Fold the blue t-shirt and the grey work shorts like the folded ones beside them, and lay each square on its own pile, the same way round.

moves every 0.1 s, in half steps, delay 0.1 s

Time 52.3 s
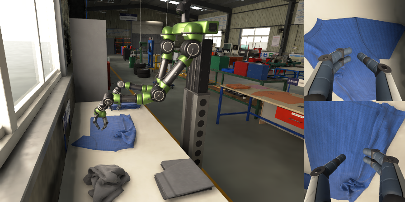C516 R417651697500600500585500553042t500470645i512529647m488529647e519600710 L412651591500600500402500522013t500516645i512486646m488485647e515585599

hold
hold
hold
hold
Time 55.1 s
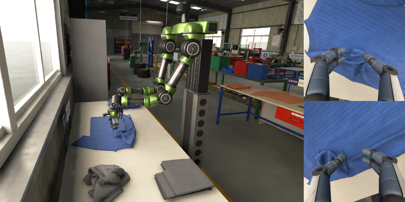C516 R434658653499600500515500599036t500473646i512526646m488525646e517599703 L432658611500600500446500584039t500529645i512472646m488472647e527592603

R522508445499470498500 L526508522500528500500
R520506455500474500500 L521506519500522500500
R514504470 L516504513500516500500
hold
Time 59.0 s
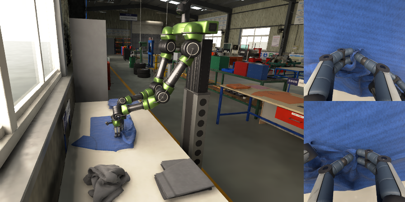C516 R440678641500600500496500600008t500488644i512514645m488513645e512598699 L435678615500600500462500592002t500509642i512490645m488490645e522590603

Rt500511495i500490497m500490497 Lt500501501m500499500
Rt500508497i500493498m500493498
Rt500512494i500490496m500490496 Lt500493497i500506498m500506498
Rt500520488i500483492m500484492 Lt500483491i500514494m500514494
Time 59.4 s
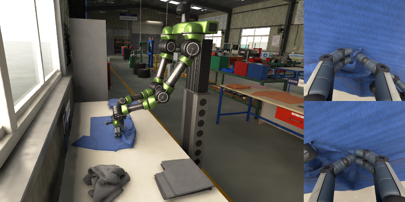C516 R440678641500600500496500600000t500496641i512508644m488507644e512598699 L435678615500600500462500592002t500509643i512490645m488490645e522590603

Rt500520487i500482491m500483491 Lt500476485i500520490m500520490
Ri500482491 Li500519491m500519491
Rt500519488
Lt500478487
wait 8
R506490501 L504488499
R506480501 L506476498
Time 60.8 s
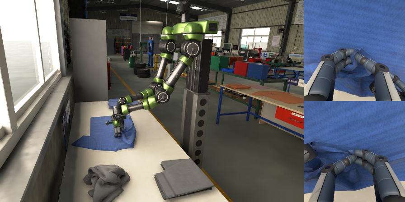C516 R440678641500600500496500600000t500497640i512507644m488506643e512598699 L435678615500600500462500592000t500507642i512492644m488494644e522590603

R508470501 L510462497
R511464501 L513452497
R513460500 L515446496
R513458500 L513444494
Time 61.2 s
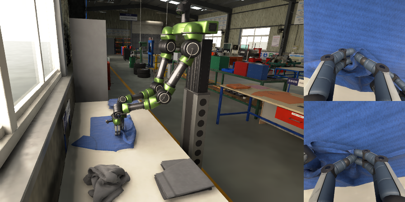C516 R441675641500600500496500600000t500497640i512507644m488506643e514598700 L436673615500600500462500592000t500507642i512492644m488494644e525592603

R513460500 L513450494
R510466500 L512456495
R508478501
L506484498
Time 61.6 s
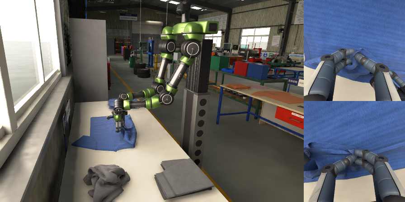C516 R443668641500600500496500600000t500497640i512507644m488506643e516599701 L438665614500600500462500592000t500507642i512492644m488494644e530594603

hold
hold
hold
hold
hold
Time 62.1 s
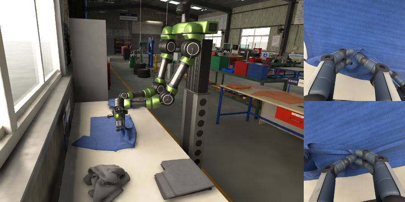C516 R443667641500600500496500600000t500497640i512507644m488506643e516599701 L438664614500600500462500592000t500507642i512492644m488494644e530594603

L503496500
R507490502497498500500 L507486502
R511480504 L515476503501500502500
R517470504 L524464504
R519464505 L529458504503500500500
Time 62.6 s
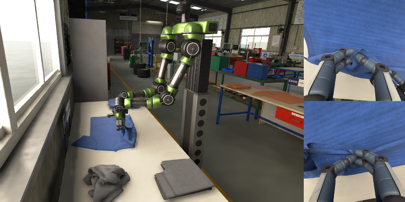C516 R444665641500600499495501600000t500497640i512507644m488506643e518599702 L440661614500600500462499593000t500507642i512492644m488494644e533595603

R525462505497500500500 L532454505
R526460507497498500500 L536452506503500500500
R528460508 L539450507503500500500
R530460509497498500500 L540448508504500502500
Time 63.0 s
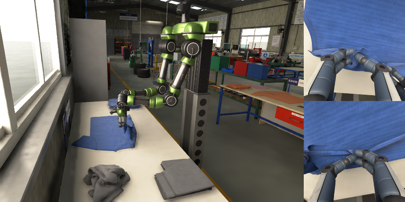C516 R447660642500600498495502600000t500497640i512507644m488506643e520600703 L444654615499600502462498592000t500507642i512492644m488494644e537596604

R532460507497498500500 L544448510
R535460508496498498500 L549452509504500502500
R538464508 L551454512
R539466509496498498500 L554458512504500502500
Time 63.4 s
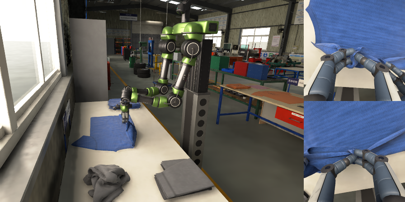C516 R452653643500600496494504600000t500497640i512507644m488506643e526601706 L452646616498600504462496592000t500507642i512492644m488494644e546599604

R543472511 L557462513
R543476511496498501500 L560468513504500502500
R546480512496498501500 L563472513
R547482513496498501500 L565474516504500499500
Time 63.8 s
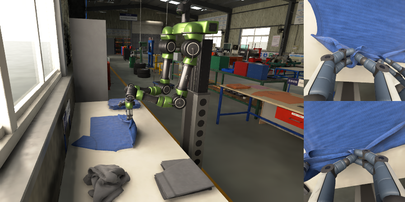C516 R459649644500600494492506600000t500497640i512507644m488506643e531601710 L461640619497600506462493592000t500507642i512492644m488494644e555600605

R550484513496498498500 L569476518504500499500
R551486515496498498500 L571476520506500501500
R553488514496498498500 L572480518504500502500
R554490515494498499500 L575482519504500502500
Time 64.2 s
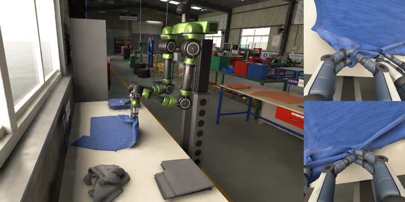C516 R467646646501600492491508599000t500497640i512507644m488506643e538601714 L472637621497600508462491592000t500507642i512492644m488494644e565601606

R555490514 L575486519504500502500
R554492515496498501500 L575488519504500502500
R554496515497498500500 L572494518504500502500
R553500514496498498500 L569498518
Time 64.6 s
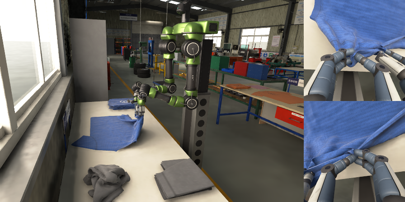C516 R475645649501599489490511599000t500497640i512507644m488506643e545600719 L483635625495599510462489592000t500507642i512492644m488494644e577601606

R551504512496498498500 L569504518503500500500
R551508512494498499500 L568510517504500502500
R551514512 L566516518
R550518513497498500500 L565520516504500502500
